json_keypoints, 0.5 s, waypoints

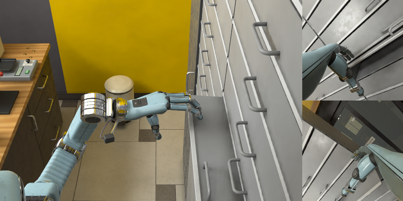R 406 -128 1763, 23 97 4, 97 -22 -7, 108, tips 16 23 126, 25 155 127, 7 155 127, -11 156 122, -28 156 103. L 395 429 1605, 49 7 -87, -86 -14 -50, 108, tips 16 -23 126, 25 -155 127, 7 -155 127, -11 -156 122, -28 -156 103. Camera 342 -381 2363, -2 77 -64, 100 1 -1
{"right": {"points": [378.6, -245.0, 1757.7, 343.5, -114.0, 1767.8, 468.0, -142.4, 1758.4], "thumb": [16.1, 22.8, 126.3], "index": [24.9, 155.3, 127.3], "middle": [6.5, 155.1, 127.3], "ring": [-11.4, 155.8, 122.5], "little": [-28.0, 155.9, 103.0]}, "left": {"points": [335.8, 421.0, 1708.6, 340.2, 419.7, 1572.7, 449.7, 438.2, 1636.4], "thumb": [16.1, -22.8, 126.3], "index": [24.9, -155.3, 127.3], "middle": [6.5, -155.1, 127.3], "ring": [-11.4, -155.8, 122.4], "little": [-28.0, -155.7, 103.1]}}

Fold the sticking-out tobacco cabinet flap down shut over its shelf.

{"right": {"points": [378.7, -244.6, 1757.7, 343.6, -113.6, 1767.8, 468.0, -142.1, 1758.5]}, "left": {"points": [335.3, 421.5, 1694.8, 339.5, 420.7, 1558.9, 449.1, 438.7, 1622.4]}}
